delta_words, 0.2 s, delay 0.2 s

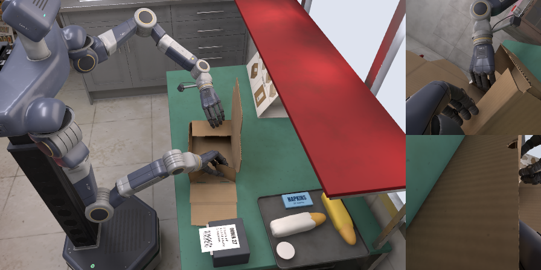R 53 959 732, 66 73 -17, 26 -1 96, 0, tips 8 40 123, 22 55 125, 3 51 126, -12 50 121, -28 49 109. L 33 892 939, 34 84 -42, 0 45 89, 39, tips 14 -21 124, 21 -74 125, 4 -75 125, -12 -72 122, -27 -74 109. Base. Camera 982, -1 72 70, 100 1 0

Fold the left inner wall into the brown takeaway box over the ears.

R left 1 down 16 away 1 ccw 1 tipleft 2t510530486i498485493m502490495r500499499l501499499 L right 6 down 22 near 1 tipaway 19 tipright 1 close 7t501494499i500503500m500503500r500502500l500503500 B500500500
